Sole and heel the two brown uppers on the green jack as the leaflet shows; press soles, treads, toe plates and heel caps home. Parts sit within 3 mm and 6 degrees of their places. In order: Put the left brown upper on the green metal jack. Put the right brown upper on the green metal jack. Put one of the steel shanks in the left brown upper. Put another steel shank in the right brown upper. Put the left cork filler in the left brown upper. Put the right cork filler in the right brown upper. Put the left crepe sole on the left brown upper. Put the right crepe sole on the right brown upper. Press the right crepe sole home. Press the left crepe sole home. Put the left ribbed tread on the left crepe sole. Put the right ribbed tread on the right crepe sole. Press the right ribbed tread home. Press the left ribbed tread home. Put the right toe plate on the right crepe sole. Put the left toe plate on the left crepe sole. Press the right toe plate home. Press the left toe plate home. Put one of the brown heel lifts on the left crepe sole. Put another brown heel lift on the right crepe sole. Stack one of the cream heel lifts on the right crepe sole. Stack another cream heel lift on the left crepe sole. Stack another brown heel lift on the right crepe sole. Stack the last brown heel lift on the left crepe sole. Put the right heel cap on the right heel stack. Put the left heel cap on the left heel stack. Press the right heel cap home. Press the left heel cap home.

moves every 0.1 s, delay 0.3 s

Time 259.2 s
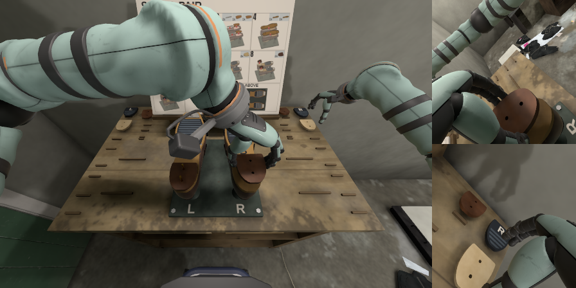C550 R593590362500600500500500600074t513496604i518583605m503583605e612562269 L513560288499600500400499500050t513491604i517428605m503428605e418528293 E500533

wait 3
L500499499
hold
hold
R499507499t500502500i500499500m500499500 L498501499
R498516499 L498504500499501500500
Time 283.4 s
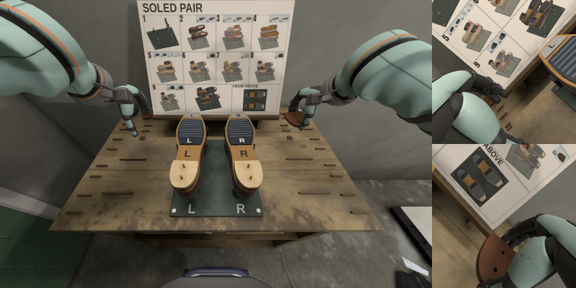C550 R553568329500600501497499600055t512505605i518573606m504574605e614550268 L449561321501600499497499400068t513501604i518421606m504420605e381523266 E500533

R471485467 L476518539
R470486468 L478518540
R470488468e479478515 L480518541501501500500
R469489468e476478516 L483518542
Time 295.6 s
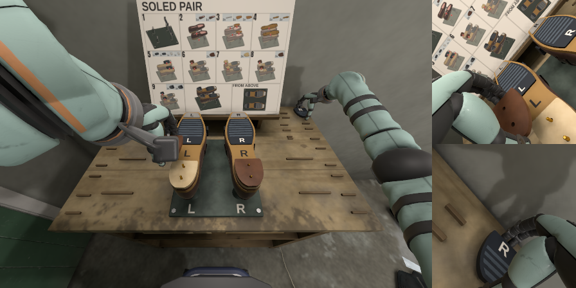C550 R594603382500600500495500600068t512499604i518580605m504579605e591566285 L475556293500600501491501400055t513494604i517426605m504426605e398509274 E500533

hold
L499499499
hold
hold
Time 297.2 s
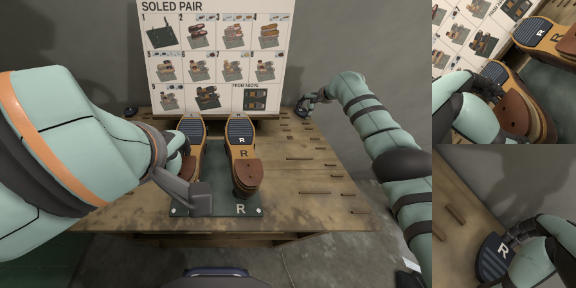C550 R594603382500600500495500600059t513503604i518575605m504575605e591566285 L480562286501600500491500400055t513494604i517426605m504426605e405506278 E500533

Rt500510500i500495500m500499499
Rt501516500i499491500m500498500
Rm500496500 L499501499
Rt501515499i499489499m500494499 L500504499
Ri500489500 L500503499e500508506
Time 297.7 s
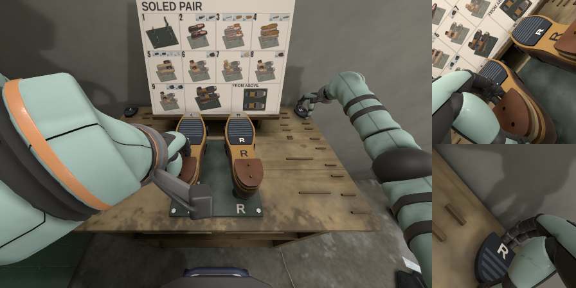C550 R594603382500600500495500600056t513504604i518573605m504573605e591566285 L480563286501600500491500400055t513494604i517426605m504426605e405507278 E500533

Rm500494499
hold
hold
R499492498 Lt500493500i501505500m500503500
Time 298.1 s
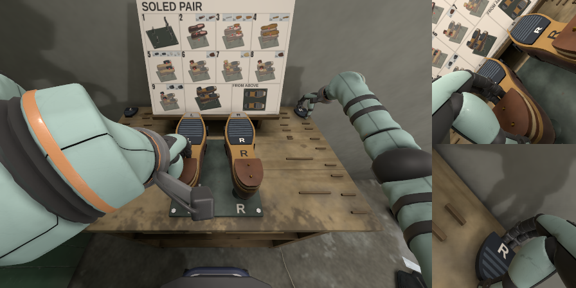C550 R594603382500600500495500600053t513506605i517572605m504572605e591566285 L480564286501600500491500400055t513494604i517426605m504426605e406508279 E500533

R499485498 Lt500501500i500501500m500501500
R497481496 Li500499500m500499500
R494479492 Lt500501500i499498500m500498500
R489477484 Lt500501500i500497500m500497500
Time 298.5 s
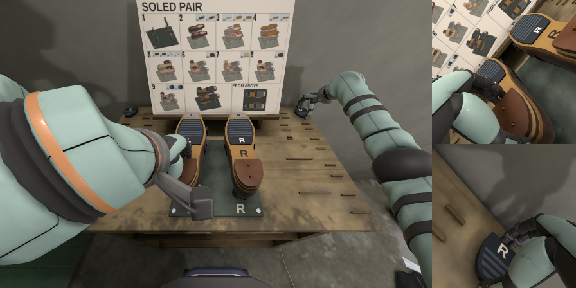C550 R594602382500600500495500600053t513506605i518572606m504572605e591565286 L480564286501600500491500400055t513494604i518426605m504426605e406508279 E500533

R484476476 L499497498t500502500i500497500m500497500
R479477470 L499490498t500509500i500492500m500492500
R476479467500500500500 L498483500t500511499i500490499m500490500
R474481466 L490481510i500493499
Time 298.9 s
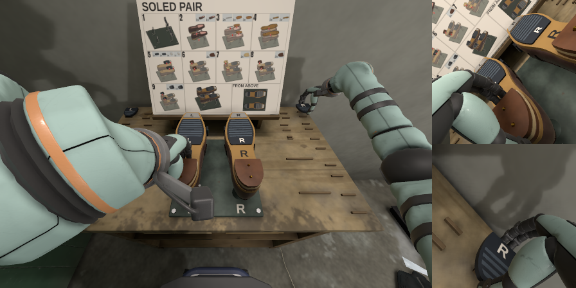C550 R592594379500600500495500600053t513506605i518572606m504572605e595564283 L480564286501600500491500400060t512496604i517424605m504425605e406508279 E500533

R474483466 L481483521t500505500i500497500
R473483466 L473488530
R473483466499501501500 L468493536501499500500
R473483467 L466498537
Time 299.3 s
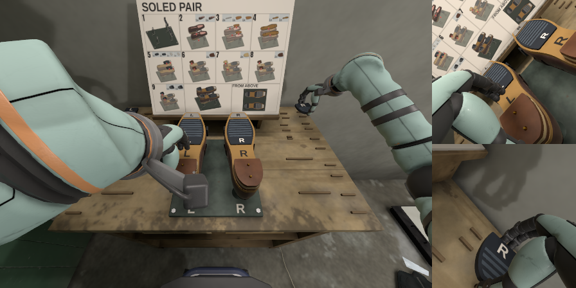C550 R582585366501600501495499600053t513506605i518572606m504572605e604566276 L478559288501600500491500400079t512506604i518414605m504415605e402507277 E500533

R473482467 L466503536
R473481467 L466506535
R474481468 L466508535501499500500
R473481468 L467510536
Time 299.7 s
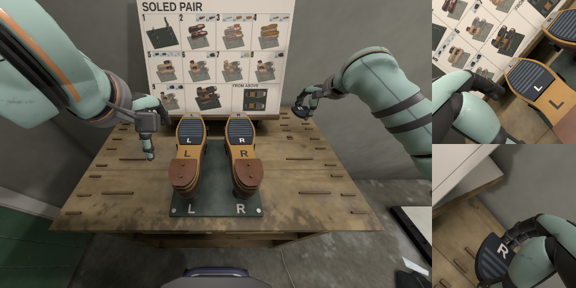C550 R571579351500600501496499600053t513506605i518572606m504572605e610564271 L466556303501600500492500400081t512508604i518413605m504414605e389516271 E500533

R473481468 L467512536
R473481468 L468514535501499501500
R472481468 L469515534
R472482468 L469516534
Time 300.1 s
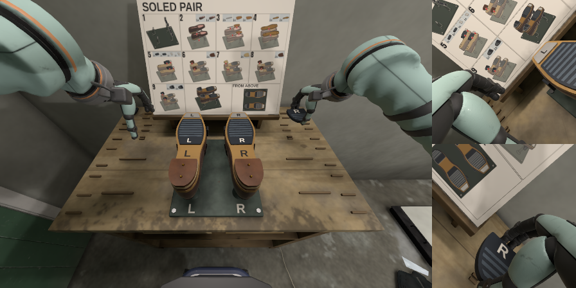C550 R559571338500600501496499600053t513506605i518572606m504572605e613557270 L451560320501600500493500400081t512508604i518413605m504414605e380525266 E500533

R472482468500501500500 L469517535
R472483467 L469517535501499500500
R471484467 L470517534
R471486467499500501500 L470517534
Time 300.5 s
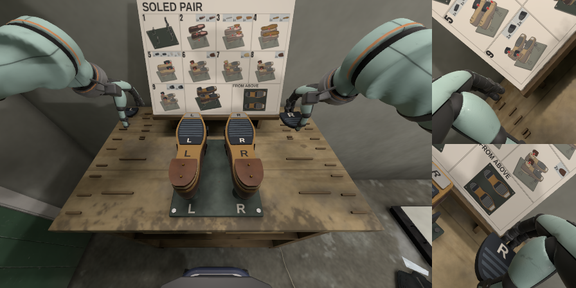C550 R547564324500600501496499600053t513506605i518572606m504572605e612548271 L437567335500600500493500400081t512508604i518413605m504414605e377531265 E500533

R471488467 L470517535501499500500
R471490467t499514499m500496500e478477513 L471517535
R470492466 L471517535
R470495465 L470516535
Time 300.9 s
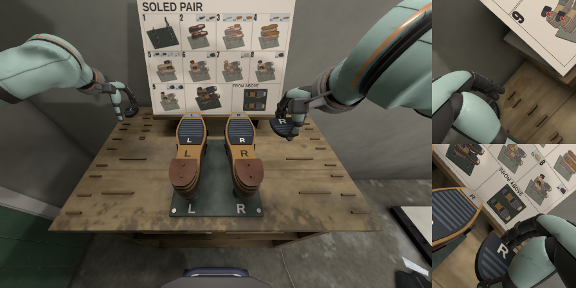C550 R535558310500600501497499600053t513506605i518572606m504572605e606535275 L423575351501600500494500400081t512508604i518413605m504414605e378537267 E500533

R472498466 L471516534501499500500
R476502470 L474516532
R482505476 L479516527
R490507485t502514499e485498507 L486514519
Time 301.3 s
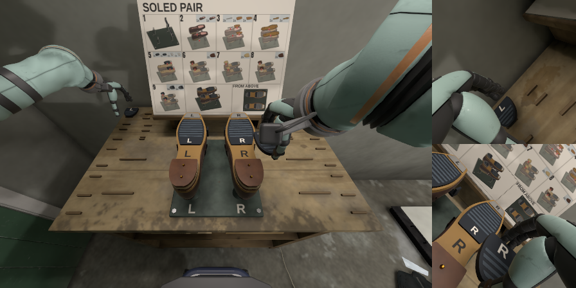C550 R522556296500600501498499600053t511506604i518572606m504573605e596523280 L409583367501600499495499400081t512508604i518413605m504414605e382544274 E500533

R496508492e491507507 L493511511501499501500
R499505496 L499506504
hold
R501498499500501500500
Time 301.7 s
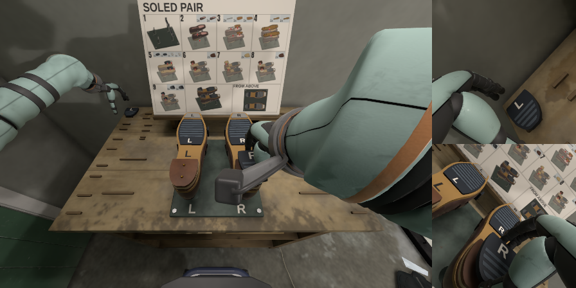C550 R514558286500600501497499600053t511506604i518572606m504573605e586515283 L399591379501600499495500400081t512508604i518413605m504414605e391550282 E500533

hold
hold
L502498499
hold
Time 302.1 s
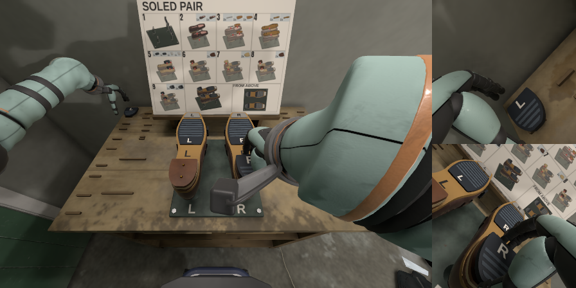C550 R513560285500600501498500600054t512506604i518572606m504573605e585516283 L398592380500600500496500400081t512508604i518413605m504414605e392550283 E500533

R501499499
R502499500
hold
hold
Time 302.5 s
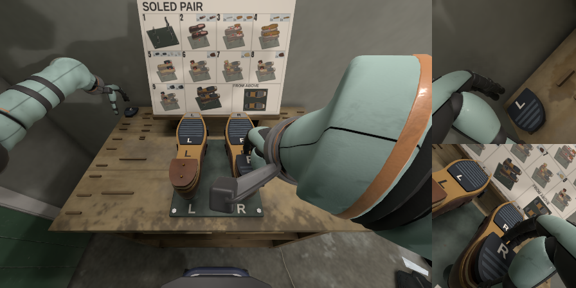C550 R513560286500600500498500600055t512505604i518572606m504573605e585516283 L398592380500600500496500400081t512508604i518413605m504414605e393550283 E500533

hold
R501502499500500502500 L504505502500498500500
R501504499500501504500 L507513505500495501500
R501505499 L507516505500495501500
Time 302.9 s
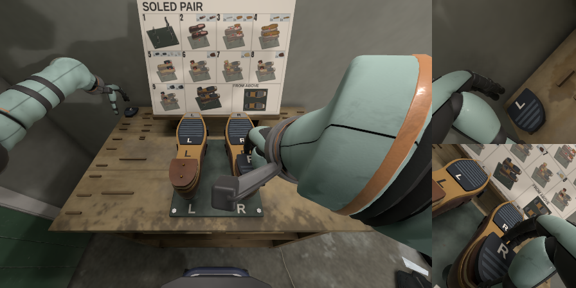C550 R514560286500600500498500600055t512505604i518572606m504573605e585516283 L398592380500600500496500400081t512508604i518413605m504414605e393550283 E500533

R501504499 L505515503500497500500
Rt502515499i499490499 L502515500500498500500
L501512498
L501506498
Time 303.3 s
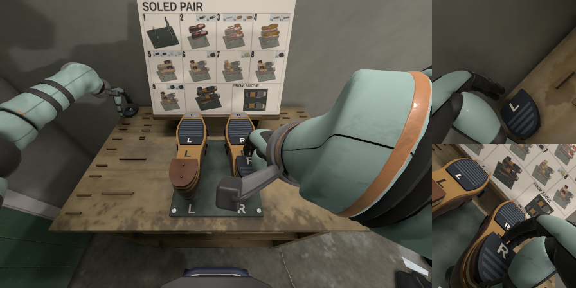C550 R514562286497600500499500600055t512505604i518572606m504573605e586518284 L400597382500600500501500400081t512508604i518413605m504414605e396553285 E500533

hold
hold
hold
hold
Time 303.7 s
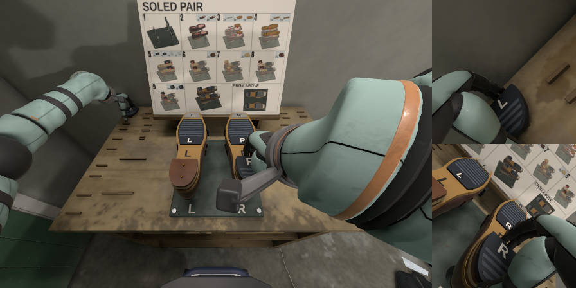C550 R514562286497600500499500600055t513505604i517572605m503573605e587519284 L400603383500600500503500400081t512508604i518413605m504414605e397555286 E500533

hold
L502497498
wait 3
Rt500508500i500495500m500498500 Lt500493500i500505500m500505500
Rt499500500i500500501m500499500
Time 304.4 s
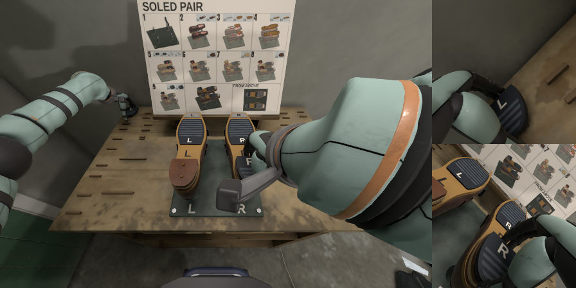C550 R514562286497600500499500600055t513505604i517572605m503573605e586519284 L401603383500600500503500400081t512508604i518413605m504414605e397555286 E500533

Rt500499500i500501500m500501500 Lt500493500i500505500m500505500
Rt500498500i500501500m500502500 Lt500494500i500505500m500505500
Rt500498500i500502500m500503500 Lt500493500i500505500m500505500
Rt500498500i500503500m500503500 Lt500494500i500505500m500505500
Rt500496500i500505500m500505500 Lt500494500i500505500m500505500
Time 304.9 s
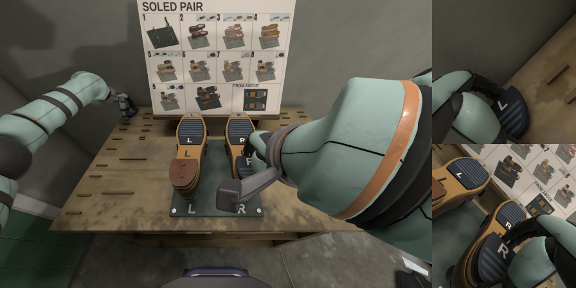C550 R514562286497600500499500600058t513503604i517574606m503574605e586519284 L401603383500600500503500400069t513501604i518419605m504419605e397555286 E500533

Lt500494500i500505500m500505500
Lt500499500i500505500m500505500
Lt500494500i500502500m500501500
Lt501489500i500505500m500502500
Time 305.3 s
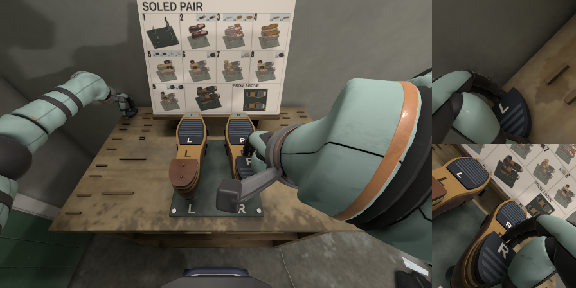C550 R514563286497600500499500600065t513500604i518578606m503578605e586519284 L401603383500600500503500400058t513495604i517425605m504424605e397555286 E500533

Lt501483499i500507500m500503500
Li500508500
Li500510500m500506499
hold
hold
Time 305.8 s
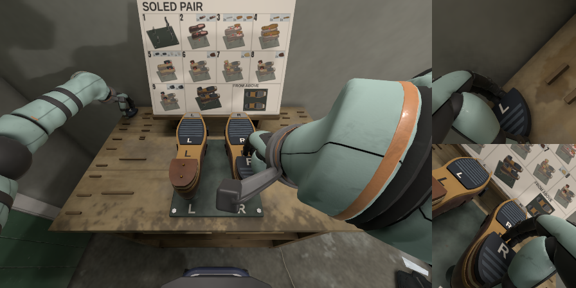C550 R514562286497600500499500600068t513499604i518579606m503580605e586519284 L401603383500600500503500400055t513493604i518426605m504425605e397555286 E500533

R500495499 Lt500486499
R500488499
R501486498
R501492498
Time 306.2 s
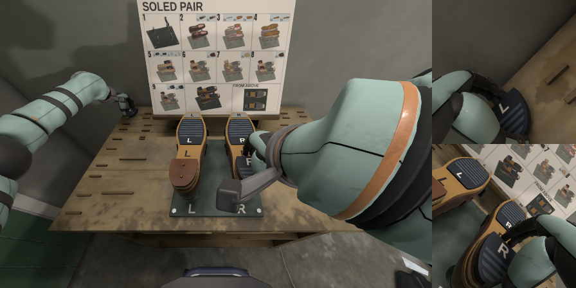C550 R514562286497600500499500600068t513499604i518579606m503580605e586519284 L401603383500600500503500400053t513492604i518426605m504426605e397555286 E500533

hold
L502498498
hold
hold
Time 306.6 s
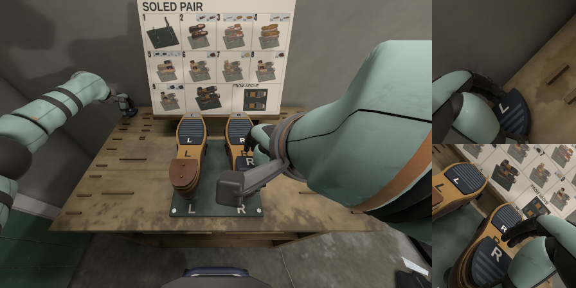C550 R514559286497600500499500600068t513499604i518579606m503580605e587516283 L401603383500600500503500400053t513492604i518427605m504426605e397555286 E500533

Rt500507500i500495500m500495500
Rt500512500i500490500m500489500
Rt500513500i500489500m500488500
Rt500512500i500489500m500488500
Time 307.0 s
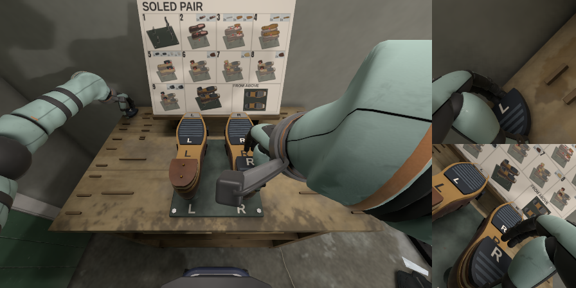C550 R514559286497600500499500600068t513499604i518579606m503580605e587516282 L401603383500600500503500400053t512492604i518427605m504426605e397555286 E500533

Rt500511500i500489500m500489500
Rt500505500i500497500m500498500
Rt501520496i500487497m500493498
Rt500501500i500497500m500497500
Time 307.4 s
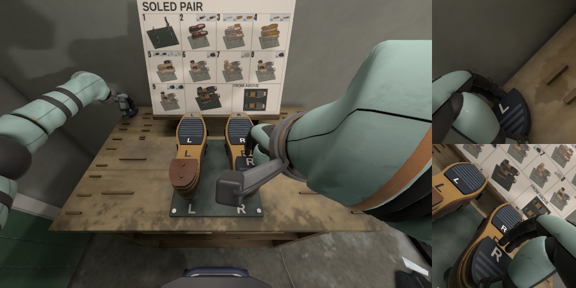C550 R514559286497600500499500600044t513511604i517568606m503568606e587516282 L401603383500600500503500400053t512492604i518427605m504426605e397555286 E500533

Rt500507499i500493499m500495499
Rt502519493i500486496m500491498
Rt500496501i500502500m500500501
Rm500502501
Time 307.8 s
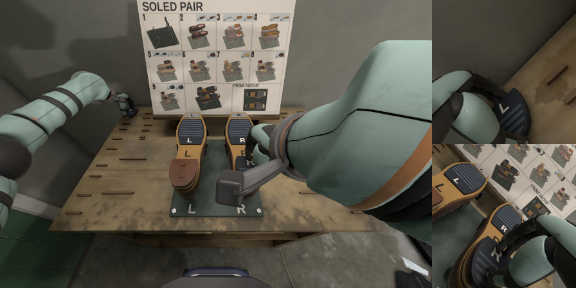C550 R514559286497600500499500600021t513525603i517557604m503560605e587516282 L401603383500600500503500400053t512492604i518427605m504426605e397555286 E500533

hold
Rt499493501
hold
hold
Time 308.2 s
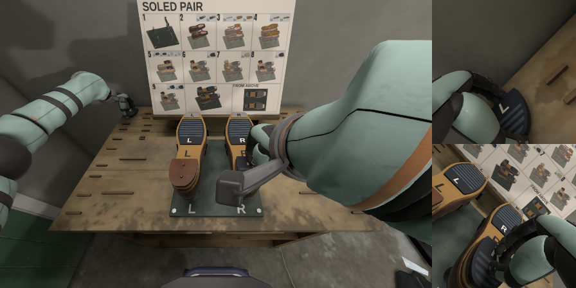C550 R514559286497600500499500600017t514526603i518555604m503557605e587516282 L401603383500600500503500400053t512492604i518427605m504426605e397555286 E500533

hold
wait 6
R500501498501501498500 Lt502486499m500505500
R500505498501501497500
R500508498
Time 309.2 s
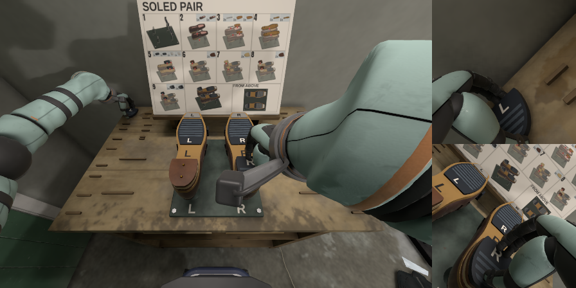C550 R514559286497600500499500600027t513519604i517559605m503559605e587516282 L401603383500600500503500400053t512492604i518427605m504426605e397555286 E500533

R500510498
R501514499499500500500
R501515499
Rt501504500i500498500
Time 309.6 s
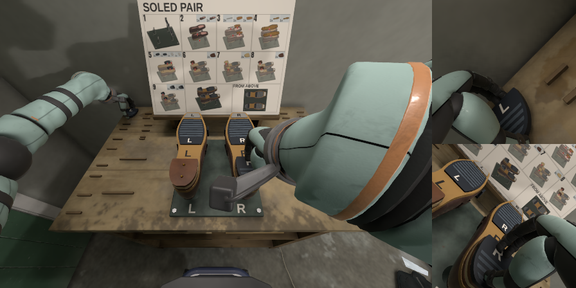C550 R513560286499600502500498600027t512519604i517560605m503560605e585515283 L401603383500600500503500400053t513492604i518427605m504426605e397555286 E500533

R501515500t501511498i500493499m500496500
Rt502520495i500487498m500493499e497515508
Rt503525492i500485496m501492498
Rt503523493
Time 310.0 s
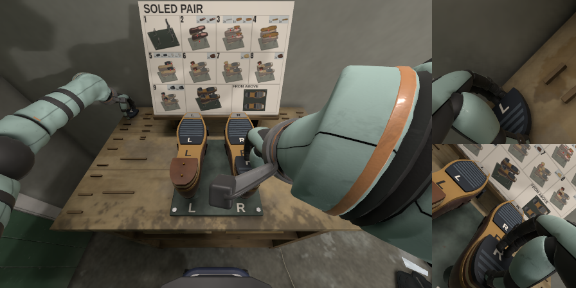C549 R513561287499600502500498600028t512520604i517560605m503560604e585516284 L401603384500600500503500400053t514492604i518427605m504426605e397556287 E500533

R502509497t501506498i500490498m500499500 Lt500485499
R502497494t498479507i500507504m500510504
R501489495t498478507i500510504m499511504
R501489497m500510503
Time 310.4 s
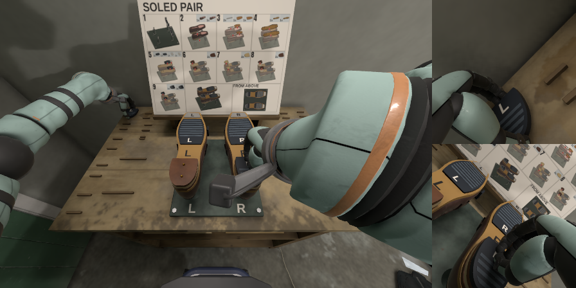C550 R513561287499600503501497600000t515541597i518553602m504551602e585517284 L401603383500600500503500400053t513492604i518427605m504426605e397556286 E500533

Ri500503500m500502500
Ri500499500m500498500
hold
R504494502t500494500i500504500m500504500 L501493498
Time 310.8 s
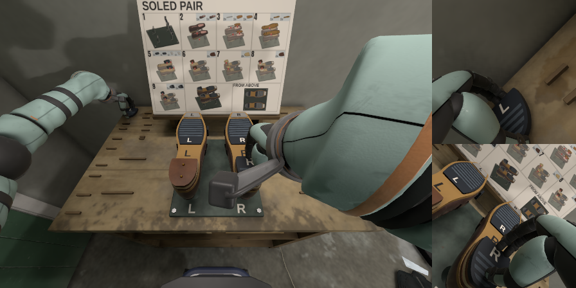C550 R514558286499600501500499600028t513521604i518561606m503562606e585514282 L401603383500600500503500400053t513492605i518427605m504426605e397555286 E500533

R509487506t500489500i500510500m500510500 L501485498
R520484510t500484500i500516500m500515500 L504478494
R533485513t500484500i500516500m500515500 L509474487
R543488512e544522478 L517472478
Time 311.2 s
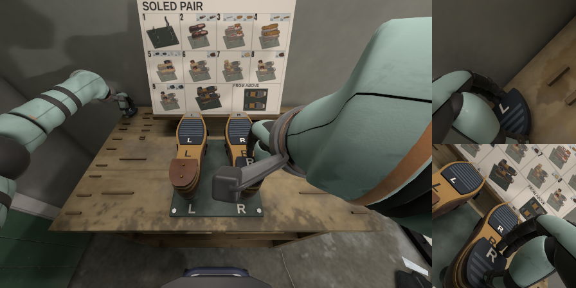C550 R515556287500600501500499600032t513517604i518562606m503562606e586514282 L401601383500600500503500400053t513492605i518427605m504426605e397555286 E500533

R548492510e545526473 L524473468
R549493510t500497500 L528476461
R549493510500501499500 L530479458
R546492510 L531480458
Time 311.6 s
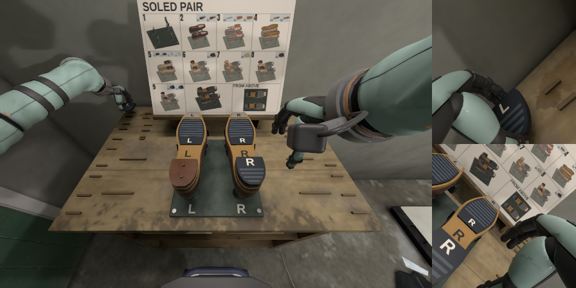C550 R529551292499600500500500600065t512501605i518579606m503578606e601519274 L406591376499600500503500400053t513492605i518427605m504426605e391550282 E500533

R541491509 L531481459500501499500
R531496506 L531480460
R519504503 L532480460499500499500
R509505501 L532480460t499486499
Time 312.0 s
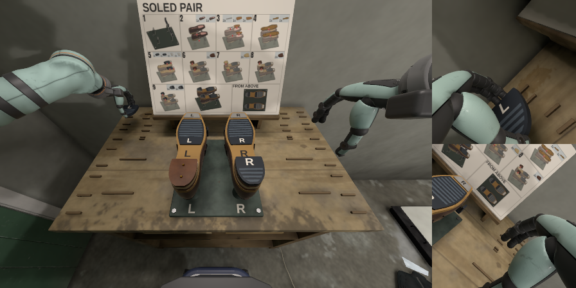C550 R550548297499600500501500600068t512499605i518580606m503579606e618527257 L418582359499600501503501400053t513492605i518427605m504426605e381543272 E500533

Re500505502 L532479461
L533478461499501499500
L533479461
R500499499 L533479461
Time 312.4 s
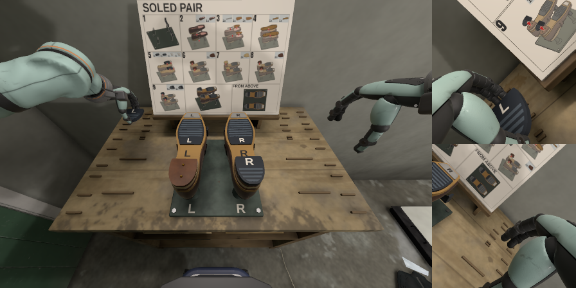C550 R557549299500600500501500600068t512499605i518580606m503579606e623528247 L432574342500600502503502400053t512492605i518427605m504426605e377537267 E500533

L534479461
L534480461t502485499
L535481461500500499500
L535483460
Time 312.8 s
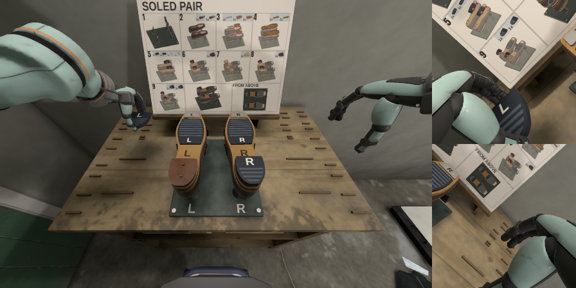C550 R557549299500600500501500600068t512499605i518580606m503579606e623529247 L446565325500600502502501400053t512492605i518427605m504426605e379530267 E500533

L535486460
L536489459
L536491458
L534496461
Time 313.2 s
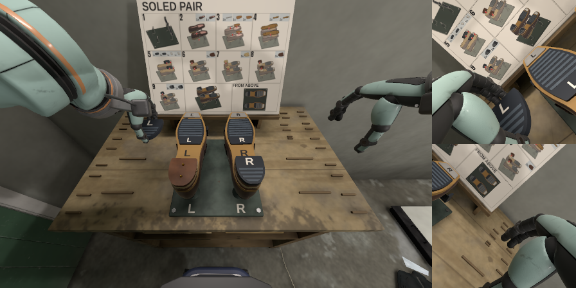C550 R557549299500600500501500600068t512499605i518580606m503579606e623529247 L461558308501600502503502400053t512492605i518427605m504426605e386521271 E500533

L530501464
L521506473
L511510485
L504508493
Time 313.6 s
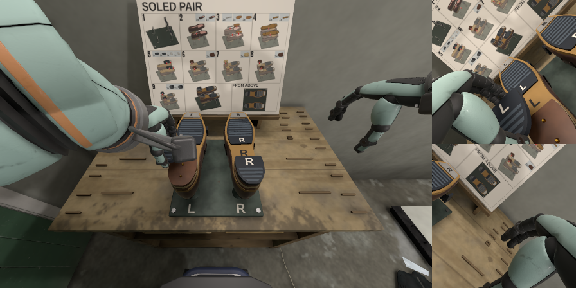C550 R557549299500600500501500600068t512499605i518580606m503579606e623529247 L476556291501600502503502400053t513492605i518427605m504426605e400508276 E500533

L500502497500501499500
hold
hold
hold
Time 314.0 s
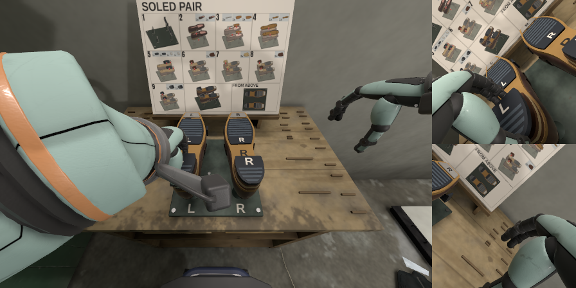C550 R557549299500600500501500600068t512499605i518580606m503579606e623529247 L480559285501600502502502400054t513493605i518427605m504426605e408504278 E500533

hold
L499499500
R498498499 L498500500
hold
hold
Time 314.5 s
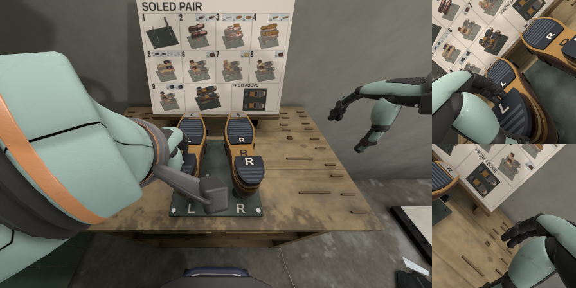C550 R557549299500600500501500600068t512499605i518580606m503579606e623529247 L480559285502600502502502400055t513493605i518426605m504426605e408504278 E500533

hold
L500502500499500502500
L501505502497499503500
R499499499 L501505501
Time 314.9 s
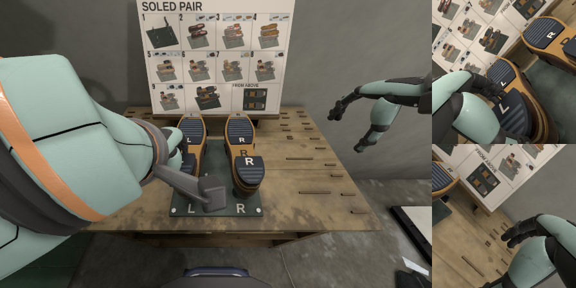C550 R557549299500600500501500600068t512499605i518580606m503579606e623529247 L480559286502600502502502400055t513493605i518426605m504425605e408504278 E500533

L500504500
hold
hold
L499499499
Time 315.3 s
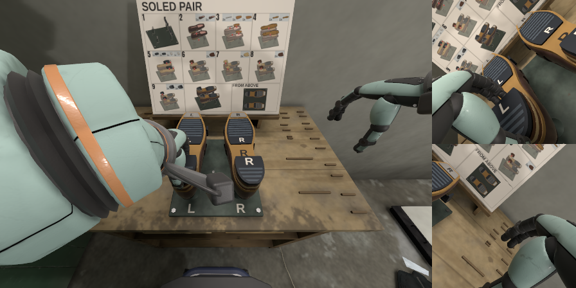C550 R557549299500600500501500600068t512499605i518580606m503579606e622529247 L480562286499600499502499400055t513493605i518426605m504425605e409505279 E500533

hold
Lt501488499i499507500m500504500
Lt500496500i500502500m500501500
Lt500501500i500499500m500499500
Lt500501500i500499500m500499500
Lt500502500i500498500m500498500
Lt500502500i500498500m500497500
Lt500505500i500496500m500495500
